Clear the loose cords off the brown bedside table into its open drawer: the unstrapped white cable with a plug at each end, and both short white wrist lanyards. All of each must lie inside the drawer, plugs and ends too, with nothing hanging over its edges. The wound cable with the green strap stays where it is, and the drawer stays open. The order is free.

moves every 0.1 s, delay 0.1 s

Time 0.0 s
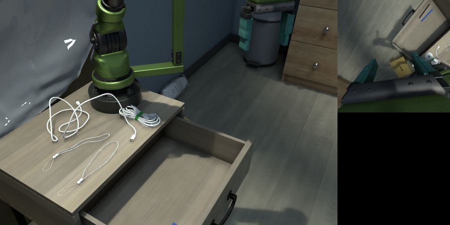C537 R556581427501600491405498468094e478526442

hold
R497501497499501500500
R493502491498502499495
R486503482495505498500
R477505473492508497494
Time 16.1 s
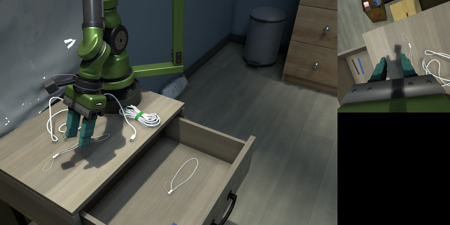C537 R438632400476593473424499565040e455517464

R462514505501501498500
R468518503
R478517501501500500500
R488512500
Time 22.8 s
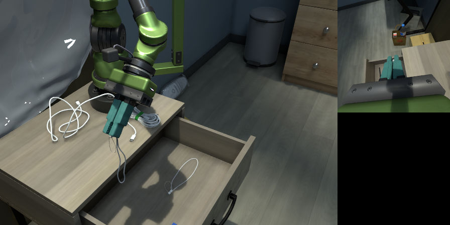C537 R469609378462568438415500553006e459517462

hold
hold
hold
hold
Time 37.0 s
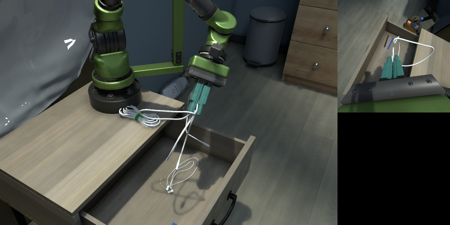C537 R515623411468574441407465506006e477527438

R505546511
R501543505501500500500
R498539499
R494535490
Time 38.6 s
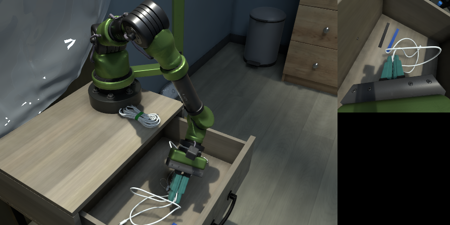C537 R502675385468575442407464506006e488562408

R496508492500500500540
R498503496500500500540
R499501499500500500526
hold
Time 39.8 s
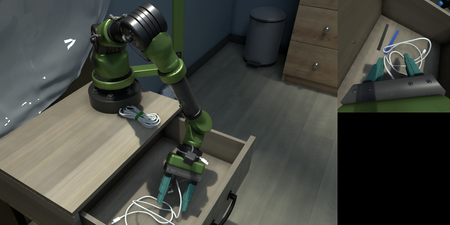C537 R502672385468575441407465506056e487559410

R508465513499501499500e494473514
R510464515499502498511e492473516
R512463517499503497500e493472518
R515462518498504496508e494473521
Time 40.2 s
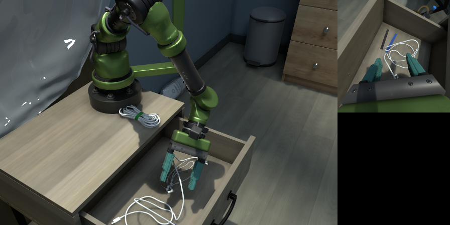C537 R506656392469575441406468509067e484547417

R517461520497505494500e494474522
R519461521496506492508e494476523
R520461522496507492500e495478524
R521462522496508491508e496480524
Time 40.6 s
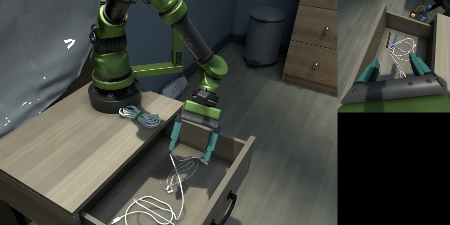C537 R514639401472575440404479518083e481536427

R521463521496508491500e496483523
R519466520496507492503e496486521
R515474515497505494500
R510484509498503496500
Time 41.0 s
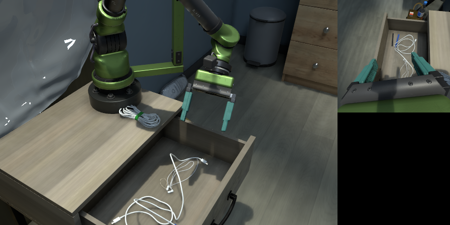C537 R522624410475575438405492529094e480529436

R504492504499502498500
R501498501
hold
hold
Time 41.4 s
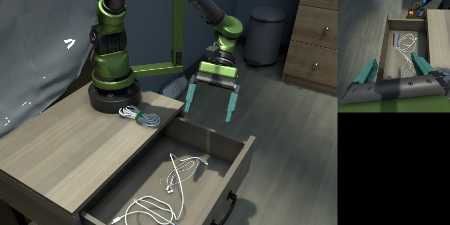C537 R524622411475575438405494531094e480529438

hold
hold
hold
hold
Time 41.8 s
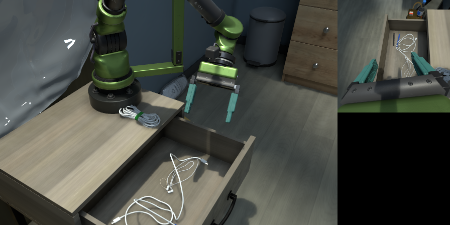C537 R524622411475574438405494531094e480529438

hold
hold
hold
hold
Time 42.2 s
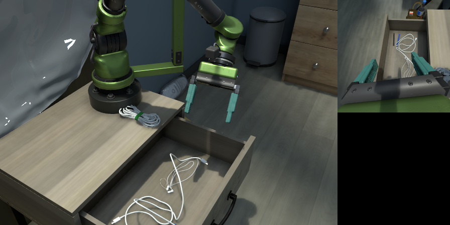C537 R524622411475574438405494531094e480529438

done
